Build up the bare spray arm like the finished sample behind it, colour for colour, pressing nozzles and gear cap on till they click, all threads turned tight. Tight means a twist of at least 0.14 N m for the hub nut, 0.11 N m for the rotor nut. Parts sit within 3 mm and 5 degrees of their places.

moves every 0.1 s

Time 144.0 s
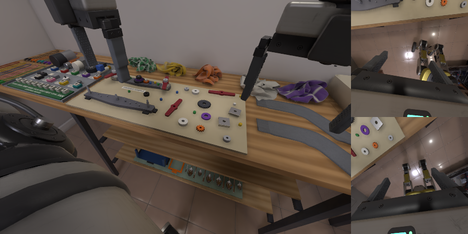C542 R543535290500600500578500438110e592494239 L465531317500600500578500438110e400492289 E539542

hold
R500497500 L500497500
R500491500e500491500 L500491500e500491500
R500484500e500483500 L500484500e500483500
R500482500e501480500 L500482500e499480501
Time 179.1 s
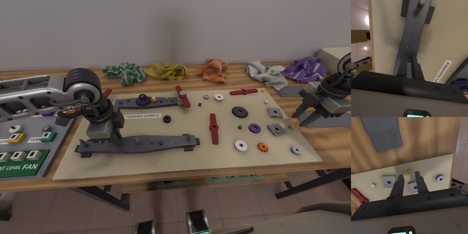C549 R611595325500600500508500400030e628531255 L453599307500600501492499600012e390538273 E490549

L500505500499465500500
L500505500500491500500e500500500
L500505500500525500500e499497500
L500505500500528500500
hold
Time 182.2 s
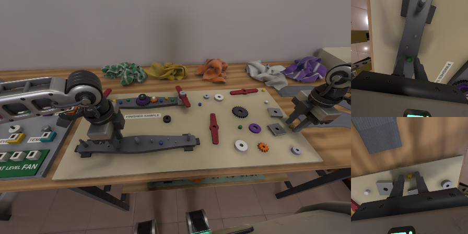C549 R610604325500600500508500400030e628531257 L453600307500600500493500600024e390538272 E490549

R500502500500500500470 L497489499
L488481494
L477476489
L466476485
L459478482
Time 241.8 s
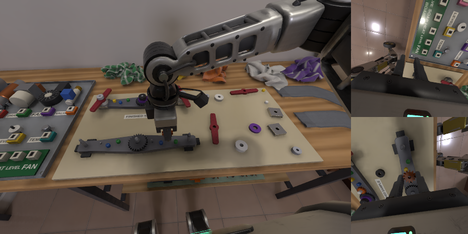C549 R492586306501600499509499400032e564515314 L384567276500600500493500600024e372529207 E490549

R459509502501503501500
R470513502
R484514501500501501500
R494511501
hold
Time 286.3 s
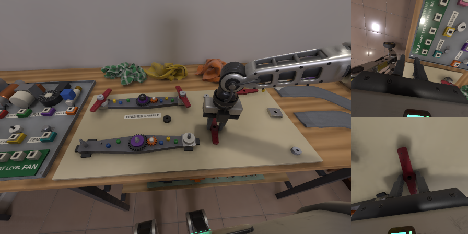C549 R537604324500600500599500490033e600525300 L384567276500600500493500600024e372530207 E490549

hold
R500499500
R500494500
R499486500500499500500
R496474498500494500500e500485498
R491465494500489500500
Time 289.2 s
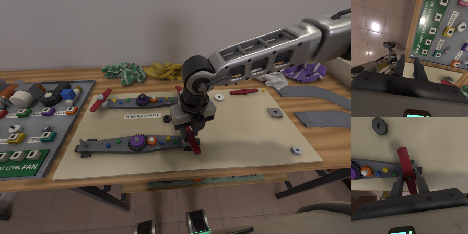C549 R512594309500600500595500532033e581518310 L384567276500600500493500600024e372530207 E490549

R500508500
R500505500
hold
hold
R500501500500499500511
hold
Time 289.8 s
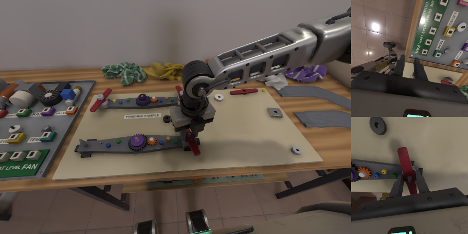C549 R512596309500600501594500533035e580519311 L384567276500600500493500600024e372530207 E490549

hold
hold
R500499500
R500496500
R500491500
R500484500
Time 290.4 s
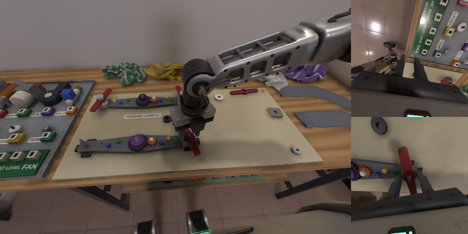C549 R512594309500600500594500533044e581518311 L384567276500600500493500600024e372530207 E490549

R500477500
R500475500
R500477500e501486496
R500486500
hold
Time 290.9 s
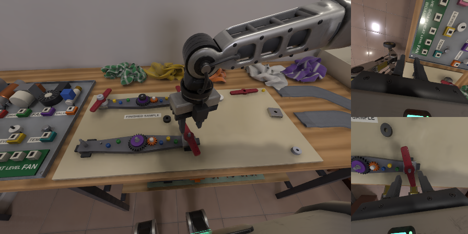C549 R512583309500600501594500533044e582512309 L384567276500600500493500600024e372530207 E490549

hold
hold
R500500500 B500500501
B500500510
B500500527
R499500500 L499500499 B500500545
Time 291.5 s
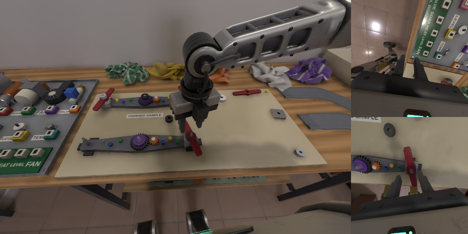C549 R511583309500600500594500533044e582512309 L384567276500600500493500600024e372530207 E490549

B500500557
R499500500 L499500499 B500500561
B500500558
B500500549
B500500533
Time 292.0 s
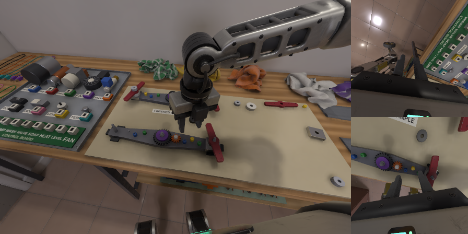C549 R511583309500600500594500533044e582512309 L383567276500600500493500600024e372530207 E490549

L501500501 B500500515
R501500500
L501500501
hold
hold
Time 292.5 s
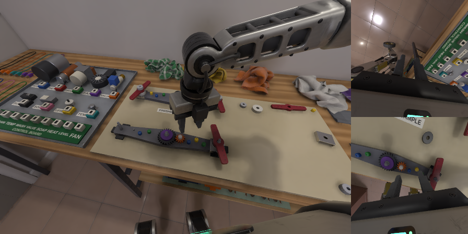C549 R511583309500600500594500533044e582512309 L384567276500600500493500600024e372530207 E490549

hold
R506500502
R514501504499501500500
R524502506499505500500
R533503508500510500486
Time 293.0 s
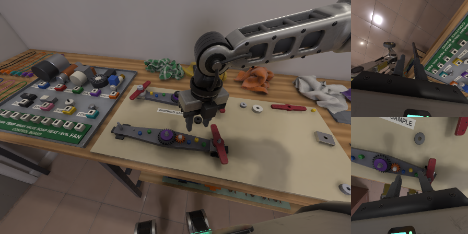C549 R519584311500600500596500529043e588513306 L384567276500600500493500600024e372530207 E490549

R542503512500514500500
R548503513500518499500
R550503514500519499500e540507470
R550503514500519500500e536507468
R550503514500519500500e533509467
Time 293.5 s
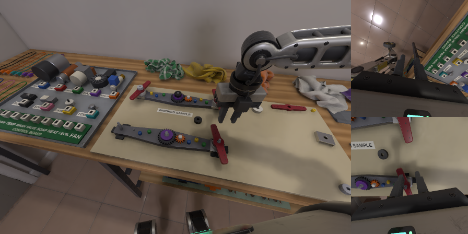C549 R544585318499600500600501496030e608518292 L384567276500600500493500600024e372530207 E490549

R550504514500520499500e529511468
R550504514500520499500e523511470
R550504513500519499500e521511470
R550503514500519500500e517509472
R550503514500519500500
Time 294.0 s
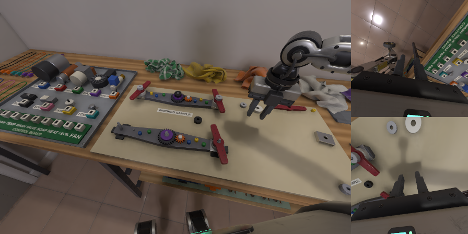C549 R571587325499600500592501461030e621523276 L383567276500600500493500600024e372529207 E490549

R550503514500519499500
R550504514500519499500
R550504514500519499500
R550503514500519499500
R550503514501519500500
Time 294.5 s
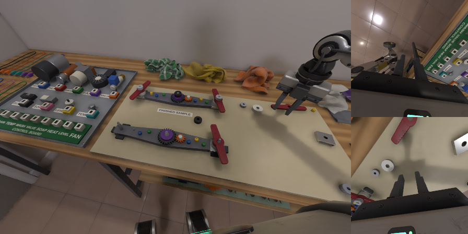C549 R598589333500600500573500431030e625527267 L384567276500600500493500600024e372530207 E490549

R549503514501519500500
R550504514500519499500
R549503514500519499500
R549503514500519499500
R550503514500519499500
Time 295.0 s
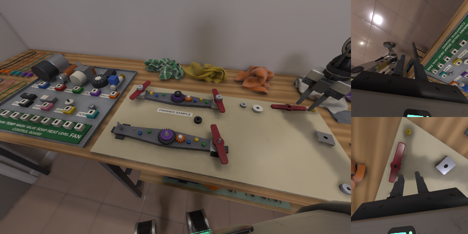C549 R624591340500600499544500410030e624528268 L384567276500600500493500600024e372530207 E490549

R548504514501519500500e492494518
R545504513501518500500
R539504512501515499500
R530506509500511499500
R519506506500507499500
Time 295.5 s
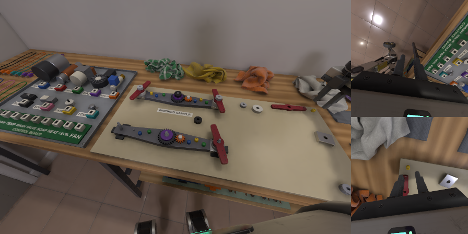C549 R644593346500600500518500402030e619526278 L384567276500600500493500600024e372530207 E490549

R510506503
R504504501
hold
hold
R500500500
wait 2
R499506500
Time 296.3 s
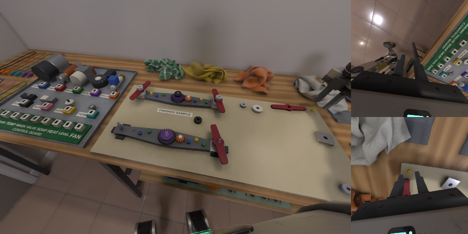C549 R646595346500600500517500402030e618527281 L384567276500600500493500600024e372530207 E490549

R499512501
R499517501
R499519501
R499516500
R500510500
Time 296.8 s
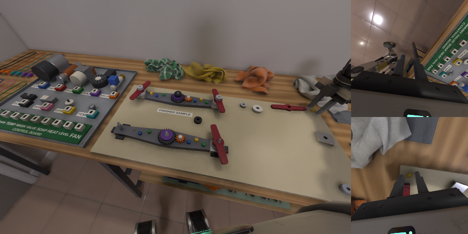C549 R645603346500600500517500401030e617530282 L384567276500600500493500600024e372530207 E490549

R500504500
hold
R500500500
R501500500500501500470
hold
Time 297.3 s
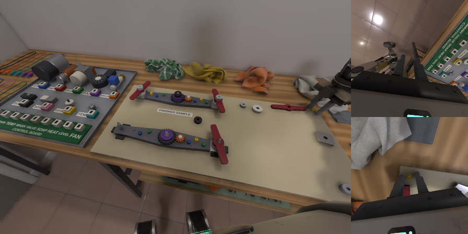C549 R646604346500600500517500401028e617531283 L384567276500600500493500600024e372530207 E490549

R500500500500500500500
hold
R500499500
R500494500
R497487499
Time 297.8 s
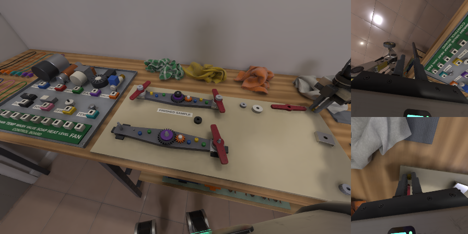C549 R645602346500600500517500401012e617530282 L384567276500600500493500600024e372530207 E490549

R490476498500501500500
R480470497500502500500
R466473495500503500500
R454481493500503500500
R448489492500503501500
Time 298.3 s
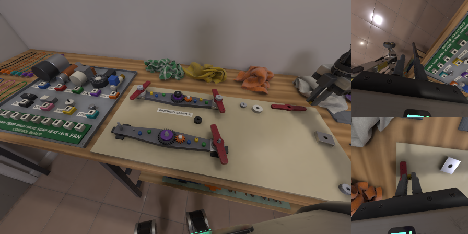C549 R629590344501600501513501401012e622526273 L384567276500600500493500600024e372530207 E490549

R445495492499503501500
R445499492499503501500
R445500492500503501500
R445501492500503501500e497494504
R445501492500503500500e496493508
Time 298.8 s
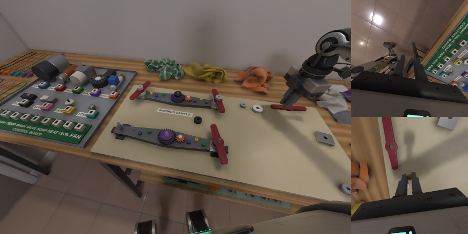C549 R600589340500600500507500400012e623526271 L383567276500600500493500600024e372530207 E490549

R445500492500503500500
R446500492499503501500
R446500492499503501500
R445500492500503501500
R445500492500503501500
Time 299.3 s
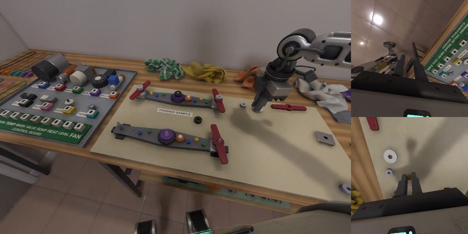C549 R571589335500600500502500400012e618522280 L384567276500600500493500600024e372530207 E490549

R446500492500503500500e480489527
R446500492500503500500e477488528
R446500492500504500500e475490528
R446500492500504501500e470493529
R446500492500503501500e466493529
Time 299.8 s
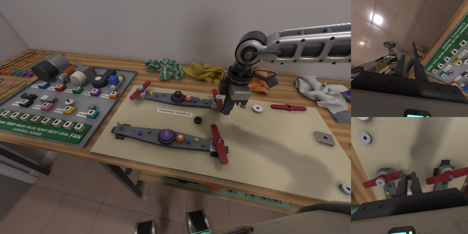C549 R542589331500600500496500400012e605517295 L384567276500600500493500600024e372529207 E490549

R445500492500503501500e463494528
R446500492500503500500e459495527
R446500492500503500500e458496524
R446500492500503501500e456497521
R446500492500503501500
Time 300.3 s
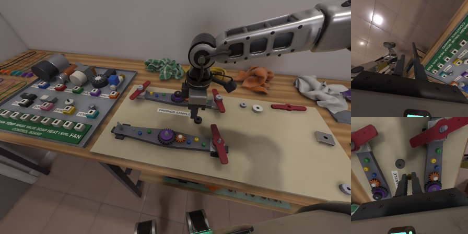C549 R513589327500600500490500400012e583515309 L384567276500600500493500600024e372530207 E490549

R446500492500503500500
R446500492500503500500
R446499492501503501500
R446500492501503501500
R446500492500503500500
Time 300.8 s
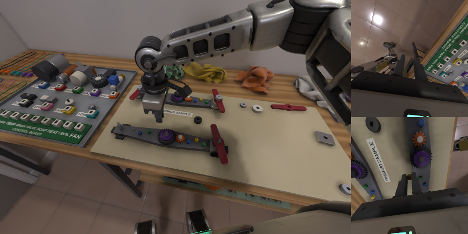C549 R484589322500600500484500401012e556516315 L384567276500600500493500600024e372530207 E490549

R449501493500503500500
R453502493e455502494
R462505494500502501500e463505494
R471507496
R484509498
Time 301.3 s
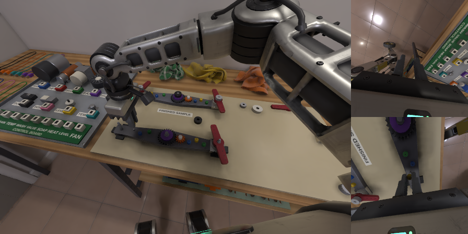C549 R464592319500600499481499402012e534519313 L384567276500600500493500600024e372530207 E490549

R493509499
R498505500
hold
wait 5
R501504500
R501507500
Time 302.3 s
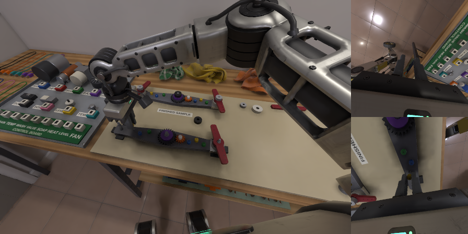C549 R463594319500600500481500402012e533521312 L384567276500600500493500600024e372530207 E490549

R501509500
R500509500
R500508500
R500507500
R500506501
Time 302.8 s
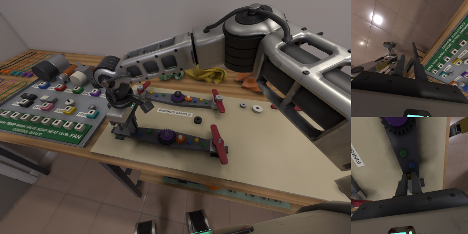C549 R463598319500600500481500402012e532524312 L384567276500600500493500600024e372530207 E490549

R501506500500497500500
R501505500500478500500
R501505500500465500500
R500505500500492499500
R500504500500526499500
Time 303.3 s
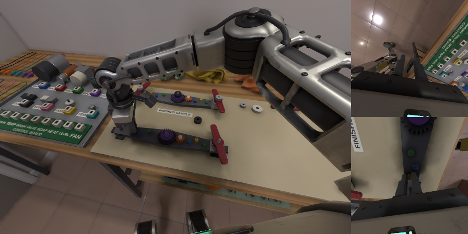C549 R463599319500600500505500400012e532525313 L383567276500600500493500600024e372530207 E490549

R500504500500528500500
hold
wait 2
R500507500
R500510500
R500512500
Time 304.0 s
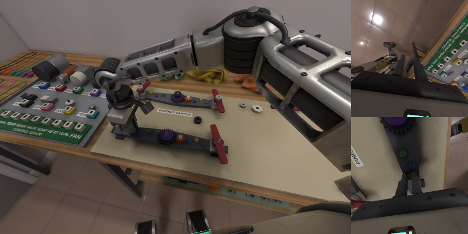C549 R463599320500600500481500402012e532524313 L383567276500600500493500600024e372530207 E490549

R500514500
R500514500
R500513500
hold
R500512500
R500508500
R500503500
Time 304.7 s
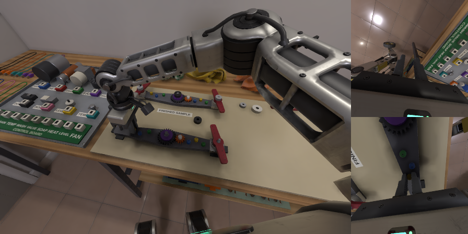C549 R463600320500600501481500402012e532525313 L383567276500600500493500600024e372530207 E490549

R500500500
R500498500
hold
R500498500
hold
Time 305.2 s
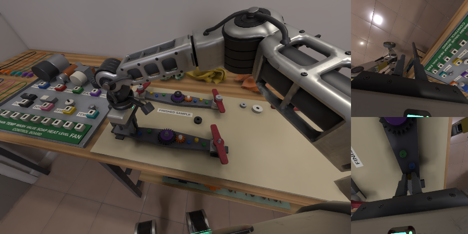C549 R463600319500600500481500402012e532524313 L384567276500600500493500600024e372530207 E490549

hold
hold
R500501500
R500502500500501500512
R500502500
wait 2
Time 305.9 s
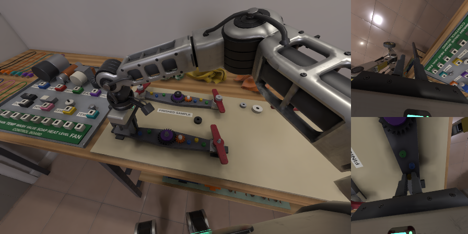C549 R463600319500600500480500402012e532525313 L384567276500600500493500600024e372530207 E490549

hold
hold
R500499500
R501494500
R504487500
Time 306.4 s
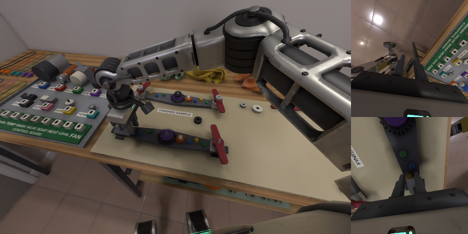C549 R463598319500600500480500402024e533524313 L384567276500600500493500600024e372530207 E490549

R515480499500504500500
R528478498500509500538
R542482499500514500500e540480505
R551489498499516500500e548482503
R556495497499517499500
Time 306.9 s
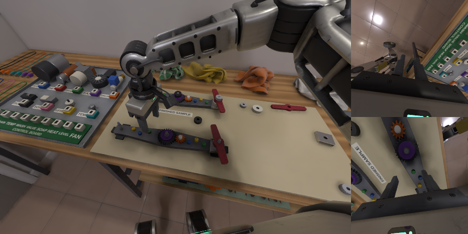C549 R483589318499600500460500408062e550515315 L384567276500600500493500600024e372530207 E490549

R557498497500517499500
R557500498500517500500
R557501498499517500500
R557500498499517499500
R557500497500517499500e552496480
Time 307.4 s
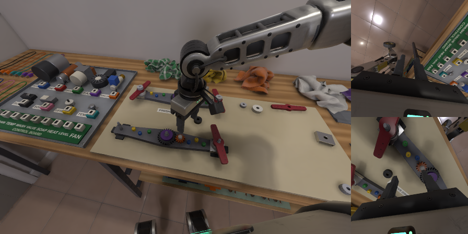C549 R513589317500600500433500425062e579512310 L384567276500600500493500600024e372530207 E490549

R557500497500517499500e553497475
R557500497500517500500e553503470
R557501498499517500500e551507466
R556500498499517499500
R557500497500516499500
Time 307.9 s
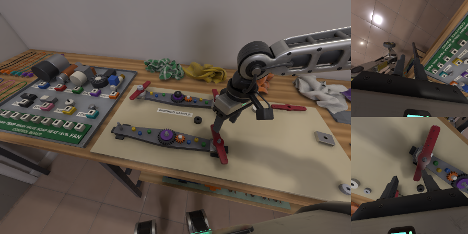C549 R543589316499600500414499450062e606514293 L384567276500600500493500600024e372530207 E490549

R557500497500516499500
R557501497500517499500
R557501498500517499500
R557500499500517499500
R557500498500517500500
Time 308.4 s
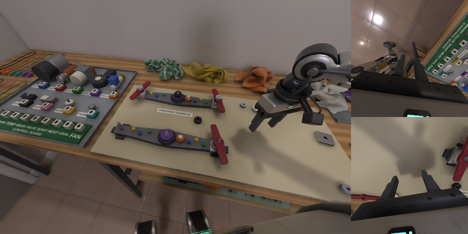C549 R574589314500600500402500479062e625526267 L383567276500600500493500600024e372530207 E490549

R558500498500517499500
R558500498500517499500
R557499498500517499500
R557500498500517499500
R557500498499517499500
